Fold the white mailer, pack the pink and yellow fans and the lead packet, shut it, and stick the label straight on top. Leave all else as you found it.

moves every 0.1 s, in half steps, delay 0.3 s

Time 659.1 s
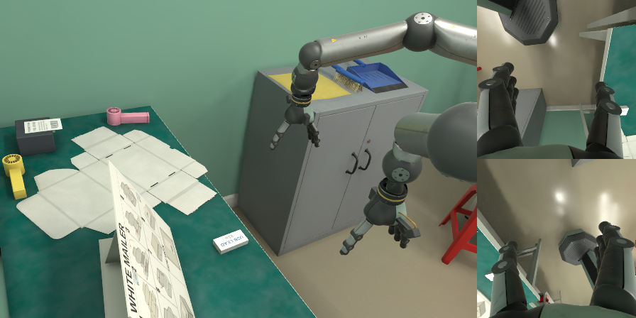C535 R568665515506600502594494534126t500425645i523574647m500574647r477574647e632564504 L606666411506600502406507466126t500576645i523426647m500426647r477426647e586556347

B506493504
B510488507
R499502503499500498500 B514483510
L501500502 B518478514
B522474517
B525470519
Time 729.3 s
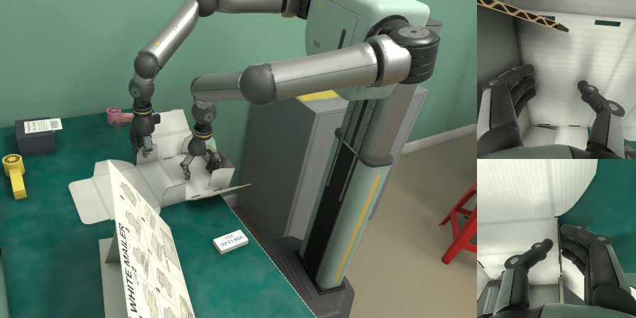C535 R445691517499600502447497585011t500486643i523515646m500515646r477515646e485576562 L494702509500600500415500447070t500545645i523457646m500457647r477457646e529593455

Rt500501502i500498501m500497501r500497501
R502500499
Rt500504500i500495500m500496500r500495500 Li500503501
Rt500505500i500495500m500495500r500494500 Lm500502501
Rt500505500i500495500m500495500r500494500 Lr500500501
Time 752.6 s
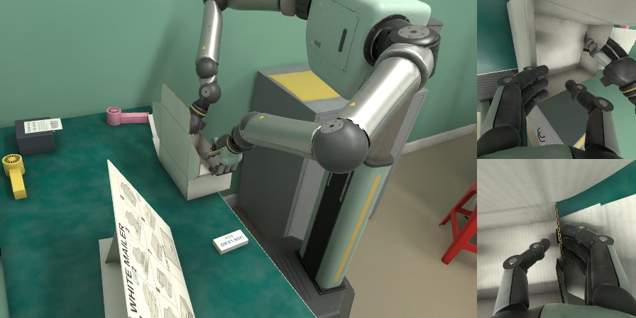C535 R468695532454585475452500588021t500480645i523520646m500519647r477518647e493584610 L507680497467579552458439567027t500524645i523478647m500479646r477479647e564593397

R527428529501498493500t500492500i500507500m500508500r500508500 L505498497
R508422550502494478500t500489500i500510500m500511500r500510500 L504488498r500490502
R485430567504492464500t500489500i500510500m500510500r500510500 L504480498i500496501m500494501r500493502
R470436577505492454500m500507500 L503472501499500498500i500503499m500500501r500497501
R465436580505490450500t500496500 L500470504495500496500t500499500i500505498m500504499r500503499
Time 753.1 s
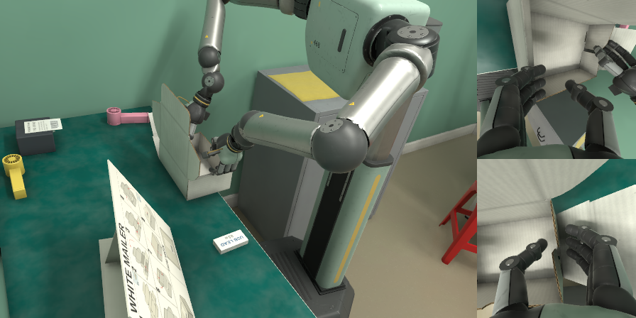C535 R471685536458587474451502587032t500474645i523524646m500524647r477524647e495579616 L507679497467579551458439567033t500524645i523473648m500473648r477473648e564593397

R465440580505490450500 L490482515479502486500t500498500i500509498m500509498r500511498
R463446580504490452500 L482498525460502476500m500510498r500511498
R460468587504494464500e490474485 L476508531453500471500
R458492592503496476500 L474514532450500470500t500496499i500501499m500503499r500503498
R462518590502498487500 L477528528450500470500t500500501i500501500m500501500r500502499
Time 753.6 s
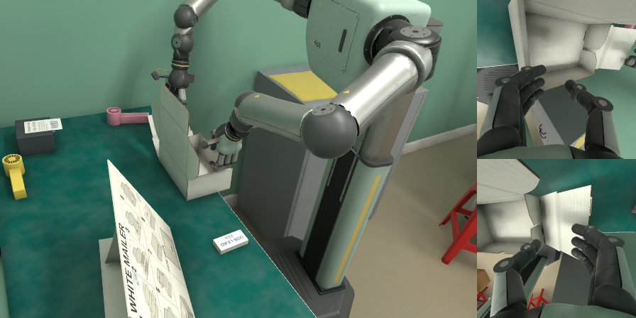C535 R464668556499597475448521583049t500466645i523533646m500533647r477533647e503565629 L506673498473586543455449573031t500523645i523476647m500474647r477474648e558587400

R466528581 L480546526454498472500m500501500r500501500
R483518550 L491572516471498484500
R497504515 L498594505487500493500e490548571
L504592495e502548538
L504574495t500500499
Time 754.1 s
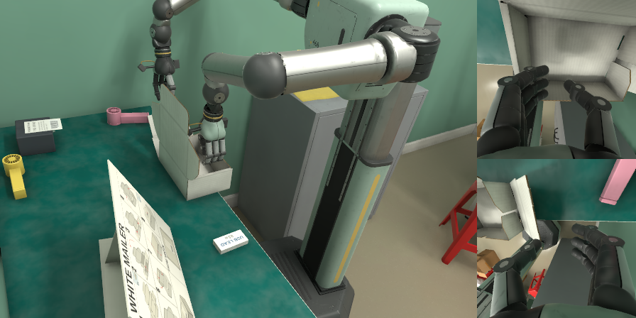C535 R454670580515596476450528582049t500466645i523533646m500533647r477533647e502563628 L499683506498600503447497585024t500522645i523479646m500480647r477479646e530580439

L502548499
L501528502
L503512501
hold
Lt500500501
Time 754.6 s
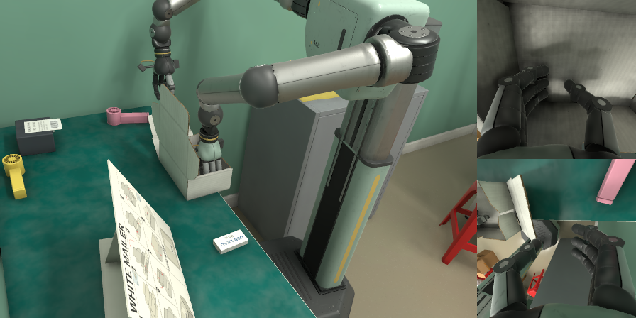C535 R454670580515596477449528582049t500466645i523533646m500533647r477533647e502564628 L499702505500600500447500585024t500521645i523480646m500480646r477480647e530591450

Lt500499500m500501500r500501500
Lt500496499i500502500m500502500r500503500
Lt500493498i500504499m500504499r500504499
R500498500
R499498498
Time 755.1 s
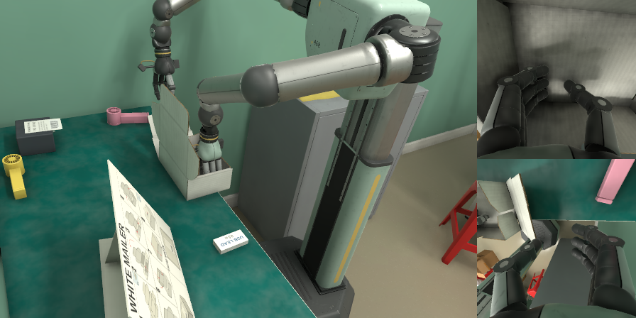C535 R454670580515596477449528582049t500466645i523533646m500533647r477533647e501564628 L499702506500600500447500585024t500521644i523479646m500480646r477479646e530591450

Lt500498500
Lt500501500m500501500
Lt500502501i500501501m500500501r500501501
Lt500503501i500500501
R502518499 Lt500504502m500499501r500500501
R502552499500498500500
R505568493 Lt500504502i500500501
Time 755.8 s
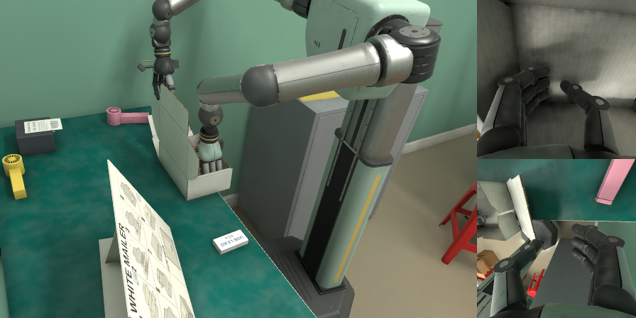C535 R454670580515596477449528582049t500466645i523533646m500533647r477533647e501564628 L500702505501600499447501585016t500515643i523481645m500482645r477481645e530591451

R510556481502500504500 Lr500500501
R518522470506500506500
R525484462512500510500
R530462455514500509500 Lt500504501
R535462450513498507500t500493501
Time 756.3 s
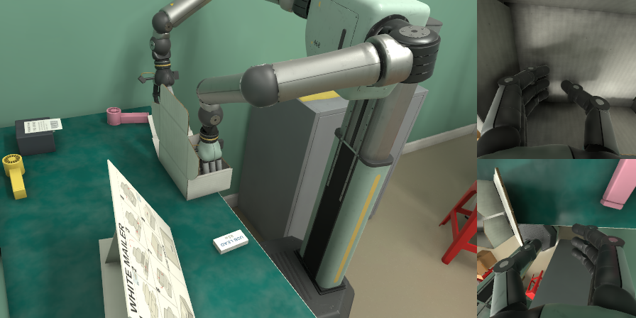C535 R454682578515596478449527582049t500466645i523533646m500533647r477533647e499569624 L499702505500600499447501585018t500516643i523481646m500481646r477480646e530591451

R535470447506498503500t500491502
R538480444502500499500t500490502
R536486445493500495500t500492501e493494488
R534492448483500489500t500494501 Lt500503501
R530500455472500481500t500502500i500499500m500499500r500499500
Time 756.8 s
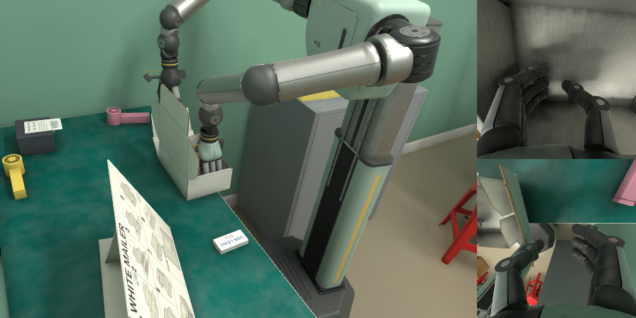C535 R461674568509598484447518583046t500469644i523533646m500533647r477533647e499565625 L499702505500600499447501585019t500518644i523480646m500481646r477480646e530591451

R529510460459500474500t500508499i500497500m500497500r500497500
R523518467458500472500i500498500
R516518475465500478500t500503499i500499500m500499500r500499500
R516518478470500482500t500496500i500504500m500504500r500504500
R514518479474502485500t500492501i500506500m500506500r500506500
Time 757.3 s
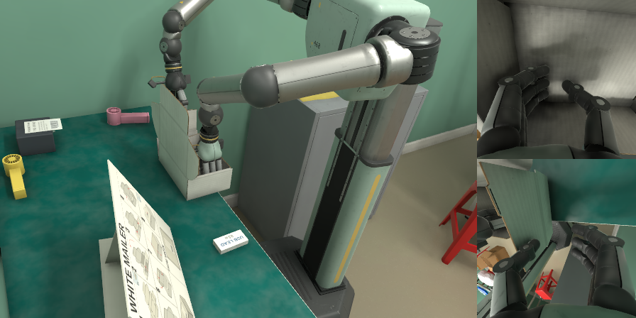C535 R470673554522591465451542577050t500465645i523532646m500532647r477532647e499568625 L499702505500600499447501585019t500518644i523480646m500481646r477480646e530592450

R516520478476502485500t500495501i500502500m500502500r500502500
R518522475480500488500t500493500i500504500m500504500r500504500
R521524471487500493500i500501500m500502500r500502500
R520524469t500492500i500505500m500505500r500505500
R520522469501500502500t500494500i500502500m500502500r500502500
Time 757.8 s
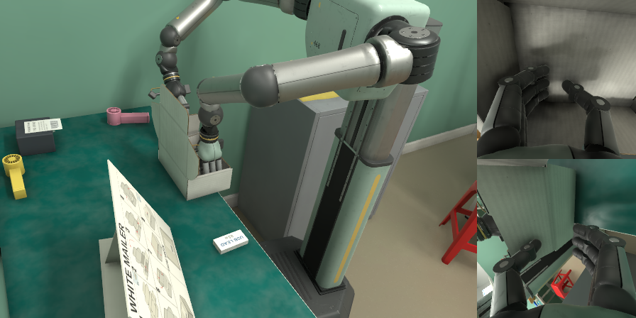C535 R473678549536574444460567563051t500466645i523534647m500534647r477534647e499577625 L499702505500600499447501585019t500518644i523480646m500481646r477480646e530592450

R517518473507500505500t500493500i500503500m500503500r500503500
R516512478510500506500t500498500i500499500m500499500r500499500
R513508482510500506500
R510504488507500505500t500501501
R503502494t500502501
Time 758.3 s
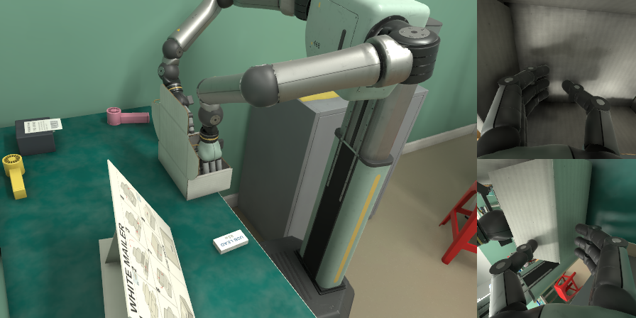C535 R478684541538569439463572559061t500459645i523538646m500538647r477538647e498582622 L499702505500600499447501585019t500518644i523480646m500481646r477480646e530592450

hold
Rt500502501
Rt500501500
R503504496510500506500t500505500i500497500m500497500r500497500
R504510491527500517500t500506499
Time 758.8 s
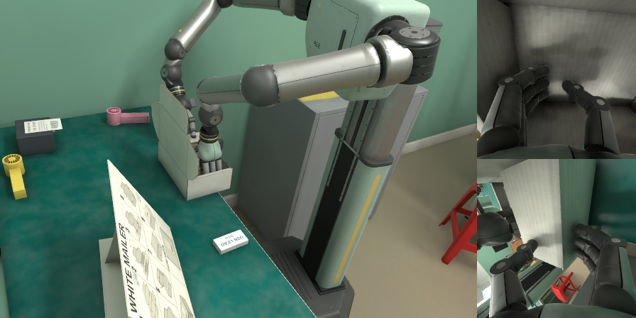C535 R480685538536573442461568562060t500459645i523537647m500537647r477537647e498582621 L499702505500600499447501585019t500518644i523480646m500481646r477480646e530592451

R505512488538500525500i500497500m500497499r500496499
R507514487542500528500t500501500i500501500m500501500r500501500
R505516488541500526500t500500501i500499500m500500499r500500499
R504516491540500524500t500499500i500501500m500501500r500501500e466482432
R503516494535500522500t500501500i500499500e470490430
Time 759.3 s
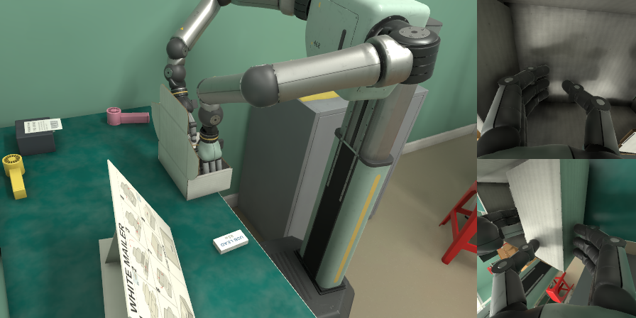C535 R480687537528585455454553572054t500464645i523535647m500535647r477535647e496579618 L499702505500600499447501585019t500518644i523480646m500481646r477480646e530592450

R501516497527500517500t500506499i500497500m500497500r500497500
R501520502520500512500
R500520504514500509500
R500516504511500508500t500505500i500497500m500497500r500497500
R498514505510500506500t500504500m500497500r500497500
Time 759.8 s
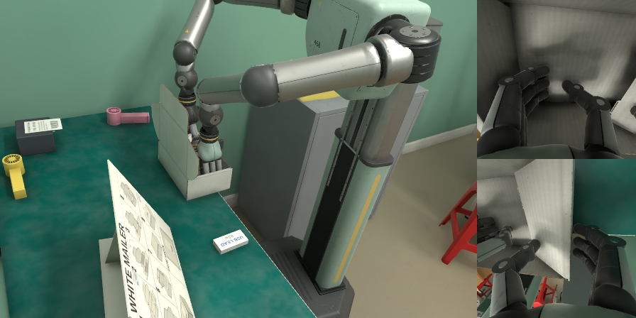C535 R481692536509599485447517583053t500464645i523535647m500535646r477535646e489576604 L499702505500600499447501585019t500518644i523481646m500481646r477480646e530591451

R498512505509500504500t500504500i500497500m500497500r500497500
R498512505506500503500t500504500i500497500m500497500r500497500
R499510503506500503500t500504500i500497500m500497500r500497500
R499510503i500497500m500497500r500497500
R497508504504500503500t500504500i500497500m500497500r500497500
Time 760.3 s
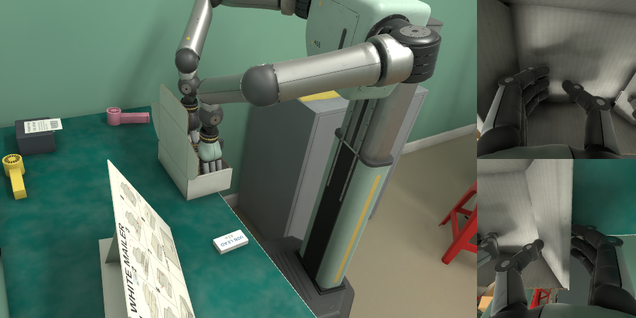C535 R480696537503600495447505584042t500471644i523531647m500531646r477530646e487578597 L499702505500600499447501585019t500518644i523481646m500481646r477480646e530591451

R498508505504500503500i500497500m500497500r500497500
R500506504t500504500m500497500r500497500
R498506505t500505499i500497499m500497499r500497499
Rt500506499i500496499m500497499r500496499
R499504503t500507498i500496499m500497499
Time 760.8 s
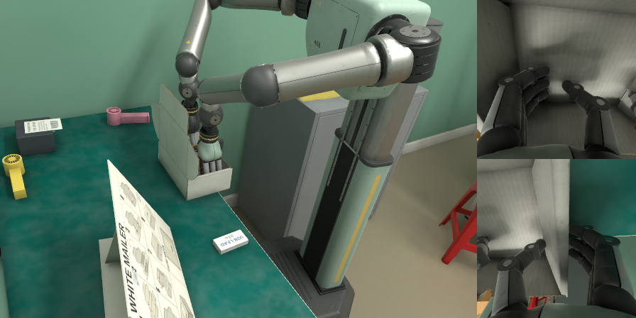C535 R479698538500600499447501584035t500474644i523527647m500527646r477526646e487579595 L499702505500600499447501585019t500518644i523481646m500481646r477480646e530591451

Rm500497500r500497500
Rt500508498i500497500m500497500r500497500
Rt500509498m500497500r500497500
Rt500510498i500497500m500497500r500497500
Rt500511497i500497499m500497499r500497499
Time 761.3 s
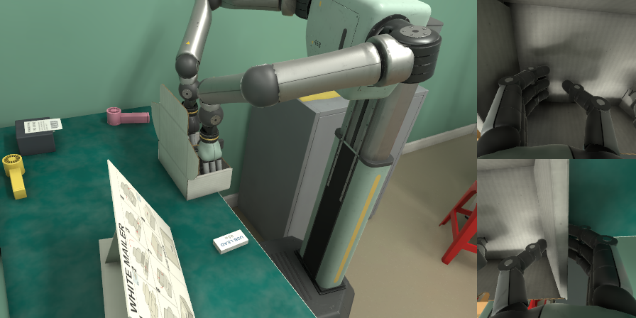C535 R479699538500600499446501584029t500476644i523522646m500523645r477522645e487579595 L499702505500600499447501585019t500518644i523481646m500481646r477481646e530591451

Rt500511497i500496499m500496499r500496499
Rt500512497i500495499m500495499r500495499
hold
Rt500513496i500495499
Rt500514496m500495499r500495499
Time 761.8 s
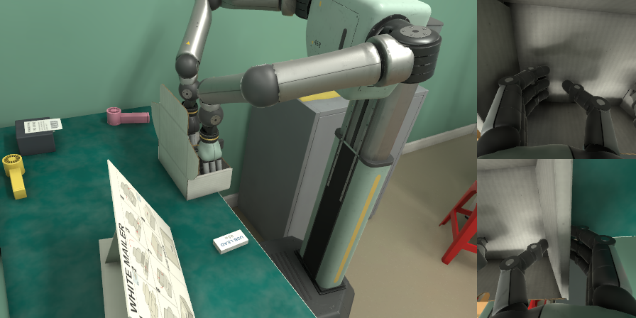C535 R479699538500600499446501584023t500479643i523520646m500519645r477519645e487579595 L499702505500600499447501585019t500518644i523481646m500481646r477481646e530591451

Rt500515495i500494498r500495498
R498502505m500494498r500494498
Rt500516494i500493498
R498502505496500497500t500517494m500493498
R498500508485500490500t500518493r500493498
R497500511475500484500i500492498
R497498511473500483500t500520492i500491498m500491498r500491498
R498496508473500483500t500521491i500492498m500492498r500492498
R498496505472500481500t500521491i500492498m500492498r500492498
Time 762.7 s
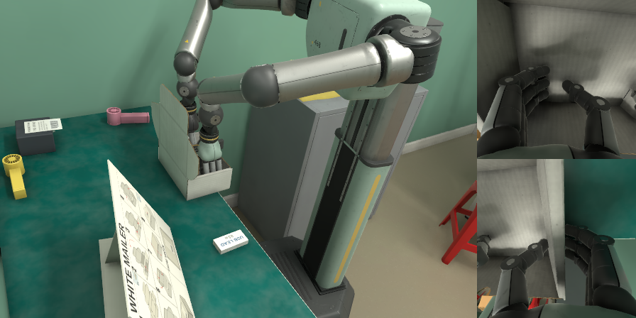C535 R479699538505600492447510584021t500479644i523518645m500518645r477518645e488579599 L499702505500600499447501585019t500518644i523481646m500481646r477481646e530591451

R500496504472500481500t500521491i500491498m500492498r500492498
R499494503470500482500t500519491i500490497m500491497r500491497
R500494500470500482500i500489497m500490497r500490497
R500494500470500482500t500516492m500489497r500489497
R502494499476500485500t500518491
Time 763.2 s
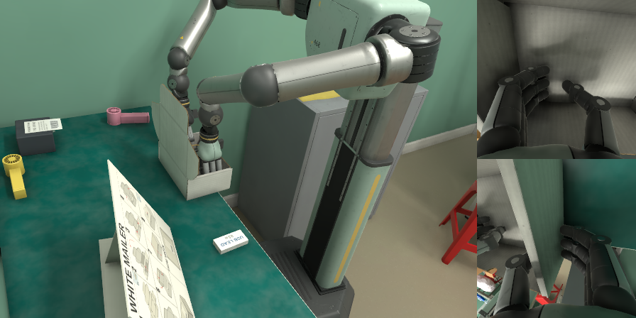C535 R478698540521592468450538578007t500489642i523514645m500514644r477513645e492581611 L499702505500600499447501585019t500518644i523481646m500481646r477480646e530591451

Rm500490497r500490497
hold
hold
R504504495t500518491i500491497m500491497r500491497
R505512493t500515493i500492498m500492498r500492498
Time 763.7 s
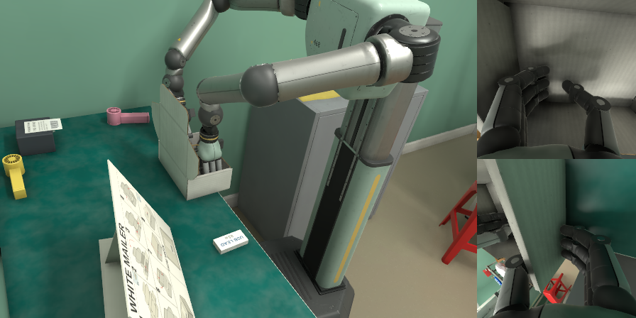C535 R478698541529584454455554571010t500486644i523514645m500514645r477514645e495585615 L499702505500600499447501585019t500518644i523480646m500481646r477480646e530591451

R507518492t500514493i500493498m500494498r500494498
R508524489494500497500t500513494i500494499m500495499r500495499
R508528489495500496500i500495499
R510530488498498496500t500512495m500496500r500496500
hold
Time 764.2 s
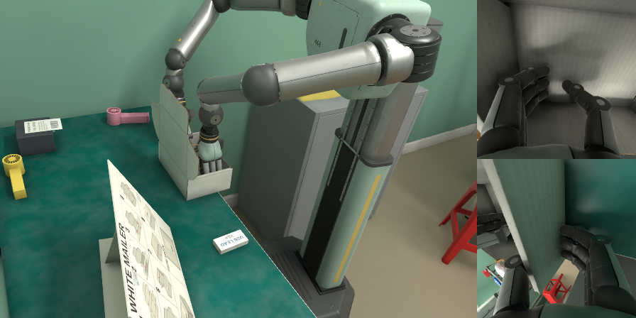C535 R478699541528584454455554571011t500485644i523514645m500513644r477513644e495585615 L499702505500600499447501585020t500518644i523480646m500481646r477480646e530591451

Rt500512496i500496500
R510526490m500496500
hold
Rt500511496
R510524490497500495500
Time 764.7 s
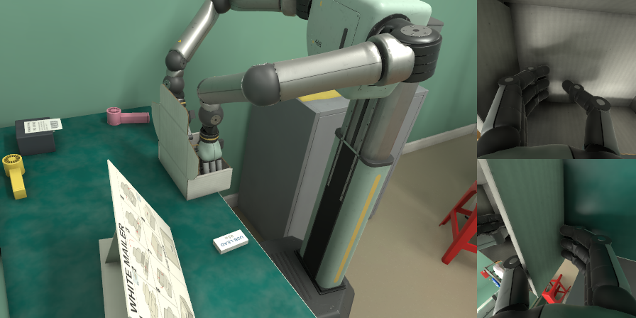C535 R478700540528585455454553571011t500485643i523514645m500514644r477514645e495586614 L499702505500600499447501585020t500518644i523480646m500481646r477480646e530591451

R510522490498500496500
R509512491508500502500
R508500494521500509500
R508496494525498514500
R506496494526498515500t500509497i500494498m500495498
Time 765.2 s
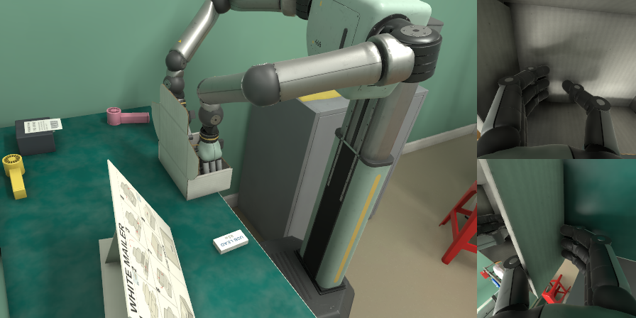C535 R478700540527585455454552572011t500485643i523515645m500514645r477514645e495586614 L499702505500600499447501585020t500518644i523480646m500481646r477480646e530591451

R504494495527500517500m500494498r500494498
R504492498525500516500i500492498m500493498r500493498e480480463 L503504501
R502494499516500509500m500492498r500492498e488488473 L501464502
L500418500
R503498501501500502500t500508497i500493497 L500390500501500502500t500502500i500499500m500499500
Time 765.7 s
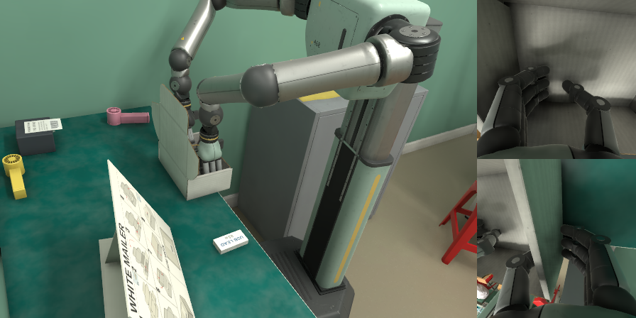C535 R478699540514596478448526581007t500489642i523515646m500514646r477514646e492582609 L499702505500600499447501585020t500518644i523481646m500481646r477480646e530591451

R503500501i500493497 L499394498t500503500i500498500m500498500r500498500
R480498497500510500500t500509497 L472426490500508500500t500506500i500495500m500495500r500495500
R454498495500520500500 L445466477500518500500t500509500i500492500m500492500r500491500
R434500492500528500500 L430482471500522500500t500511500i500489500m500489500r500489500
R426500489500532500500t500510496i500496499r500492497 L429484469500522500500t500512500i500488500m500488500r500488500
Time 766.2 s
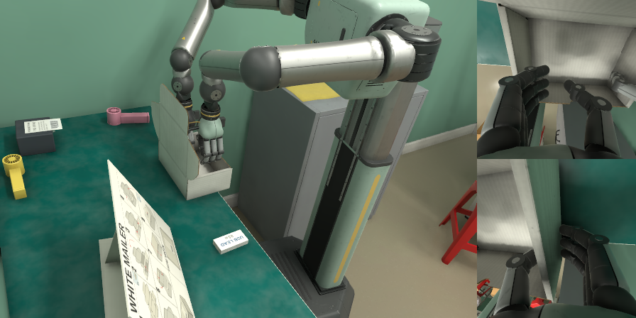C535 R478699540511598482448521583006t500489642i523513646m500513646r477512646e490580606 L498682506499600500447499585023t500521645i523480647m500480646r477480647e528579445

R426500489501532502500 L432484470500522500500t500512500i500489500m500488500r500489500
R426498489499532503500 L432482470500522500500i500492500
R429498490501532502500 L433482472500522500500
R431498489500530500500 L432484470500520500500
R442498490500524500500 L430484471501520502500
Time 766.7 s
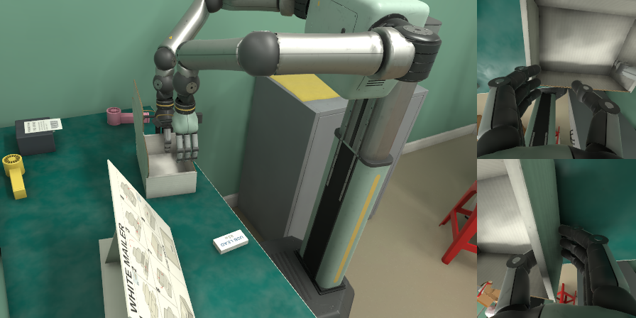C535 R458699537506598480473521594006t500489643i523512646m500512646r477513646e489582601 L478675498500600500466500594053t500536645i523465647m500465646r477465647e527572449

R460498492501518502500t500508497i500496499m500495498r500493497 L436484473499520503500
R481498494501510502500t500503499i500499499m500498499r500498499 L462488484499514503500
Rt500499500i500501500m500501500r500501500
L505498497
Rt500499500i500501500m500501500r500501500
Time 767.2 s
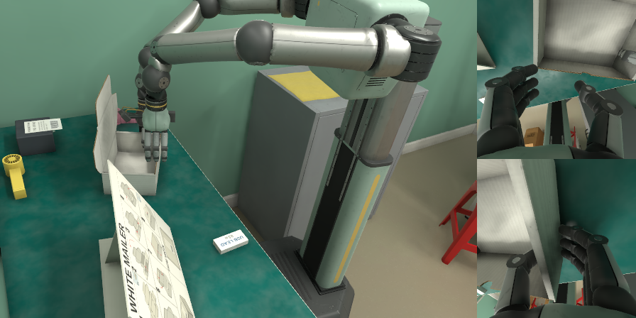C535 R443699535502598479494521598006t500489643i523512646m500513646r477513646e487585593 L460671491500600500484500599060t500539645i523462647m500462646r477463647e525571462

Rt500499500i500501500m500501500r500501500
Rt500497500i500503500m500503500r500503500
Rt500492500i500507500m500507500r500507500
Rt500489501i500508501m500508500r500507500
Rt500491501i500507501
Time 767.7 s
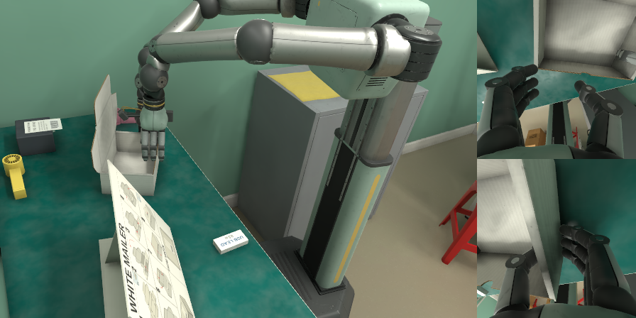C535 R442699535501598479495521598010t500486644i523514646m500514646r477515647e487585593 L459670491499600500485500599060t500540645i523462647m500462646r477463647e525571464

Rr500503500
hold
R502492499t500500501m500500501r500499500
R503456501494500501500r500499500
R503418501487500500500
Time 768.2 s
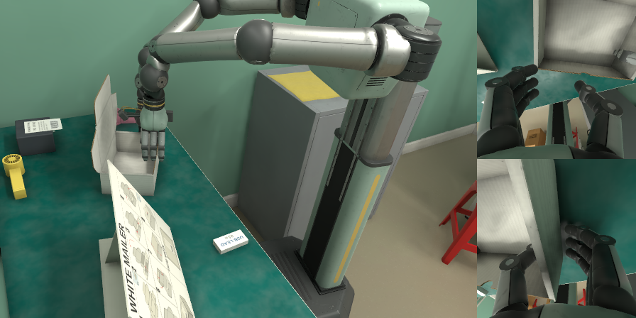C535 R442699535501598479495521598027t500477644i523522647m500522646r477522647e487585593 L459670491499600500485500599060t500540645i523462647m500462646r477463647e525571464

R502412504477500499500 L506498499
R505426504469500496500
R502434504466500495500
R501438497465500498500
R506462477465500498500
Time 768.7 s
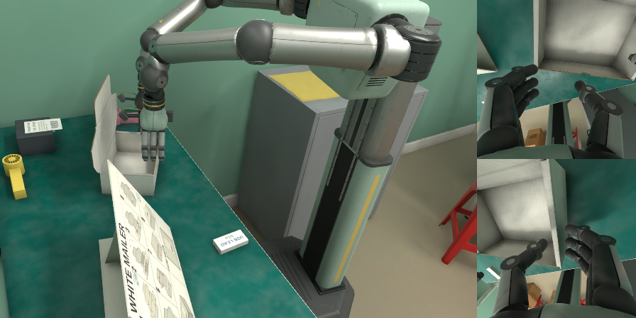C535 R443684536501594467495533594028t500477645i523522647m500522647r477522647e489578603 L460670491499600500485500599060t500540645i523462647m500462646r477463647e525571464

R509484461465500498500
R506496469478500498500
hold
hold
hold
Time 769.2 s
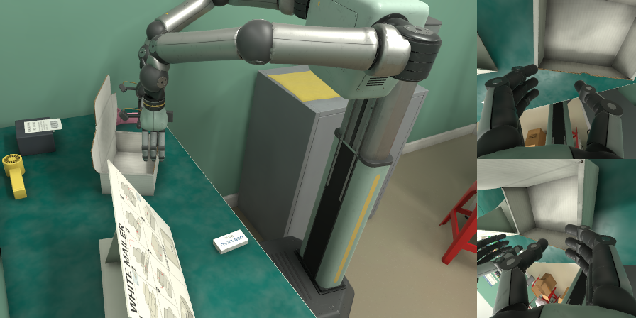C535 R443673530503580440496560580028t500477645i523522647m500522647r477522647e495579617 L460670491499600500485500599060t500540645i523462647m500462646r477463647e525571464

R504498500
hold
R504498498 L505496497
R505498497 L507496496
hold
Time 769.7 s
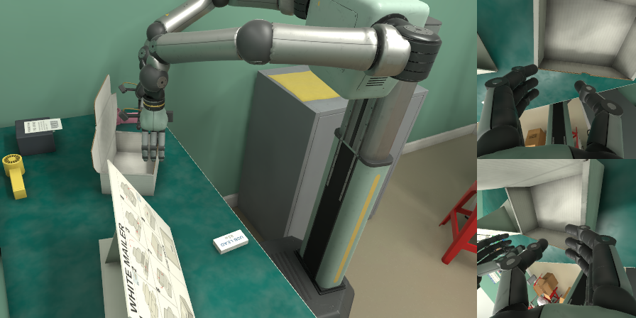C535 R443673530504579439496561579028t500477645i523522647m500522647r477522647e495580617 L460670491499600500485500599060t500540645i523462647m500462646r477463647e525571464

hold
R503498501
hold
R502506499498498501500
R504522498498494501500
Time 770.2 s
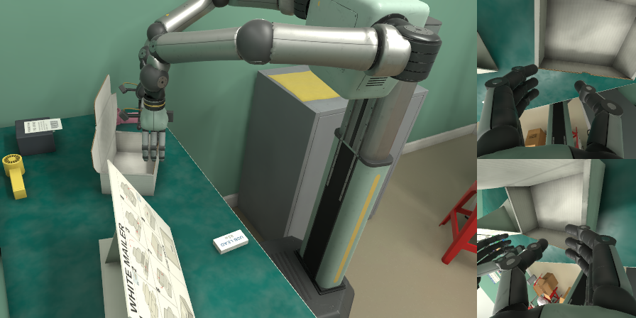C535 R444673530503579439496561579028t500477645i523522647m500522647r477522647e495580617 L460670490499600500485500599060t500540645i523462647m500462646r477463647e525571463

R505528497500494500500
R504520498
R504510498
R504508500
R504510500
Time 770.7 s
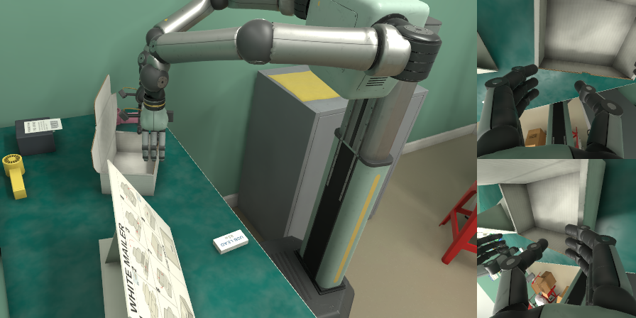C535 R444677530505579438493562578028t500477645i523522647m500522647r477522647e494582615 L460670490499600500485500599060t500540645i523462647m500462646r477463647e525571463

R504512500m500501500r500501500
R504516500m500502500
R504520498m500504500r500503501
R504520498i500505502m500505501r500505502
Rm500507502r500507502
